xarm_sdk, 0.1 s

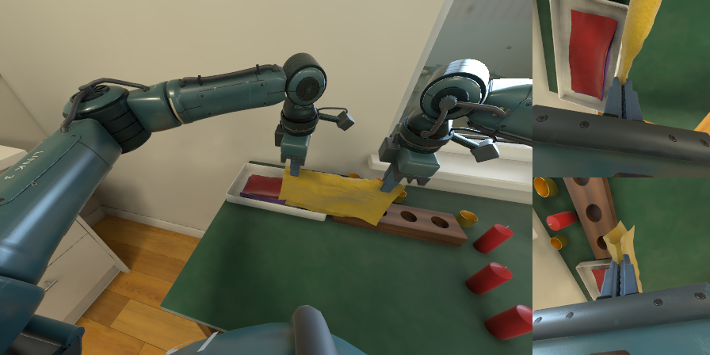R 473 -184 209, 20 -2 -98, -97 9 -20, 2. L 491 17 210, 20 -2 -98, -98 9 -20, 2. Base. Camera 114 16 482, 77 15 -62, 19 -98 0
right.set_servo_cartesian([472.7, -183.9, 209.1, -168.2, 0.0, -95.2])
right.set_gripper_position(17)
left.set_servo_cartesian([490.7, 16.6, 210.5, -168.5, -0.3, -95.5])
left.set_gripper_position(18)
base.move(0.0, 0.0, 0.0)

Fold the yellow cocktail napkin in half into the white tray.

right.set_servo_cartesian([495.9, -160.1, 210.7, -166.2, 0.1, -95.2])
right.set_gripper_position(42)
left.set_servo_cartesian([514.2, 40.4, 211.3, -166.5, -0.2, -95.3])
left.set_gripper_position(43)
base.move(-0.1, -0.2, 0.0)
